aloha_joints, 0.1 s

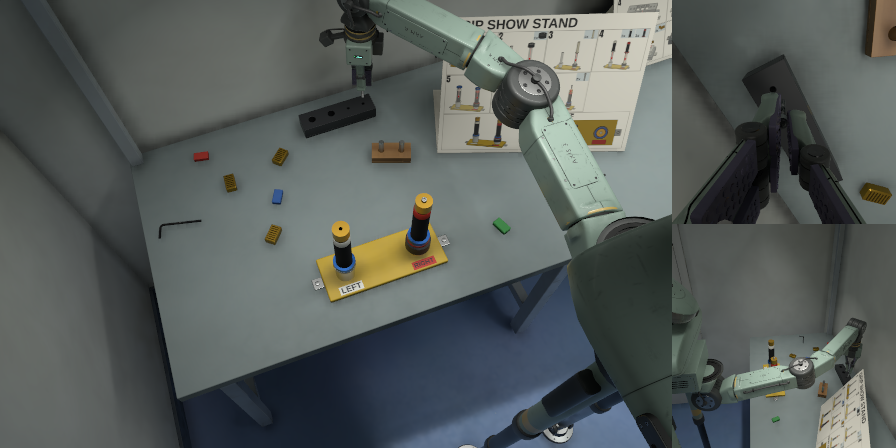R joints 8 99 -84 48 -87 100 -22, 875 191 921, 1 0 -100, -89 45 -1, 4. Torso joints 616. Base. Camera 34 483 1893, 47 -11 -88, -33 -94 -6
[0.137, 1.735, -1.465, 0.835, -1.523, 1.752, -0.389, 0.03, 0.616, 0.000, 0.000, 0.000]

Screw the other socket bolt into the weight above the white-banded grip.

[0.201, 1.770, -1.420, 1.046, -1.475, 1.797, -0.468, 0.00, 0.616, 0.000, 0.000, 0.000]
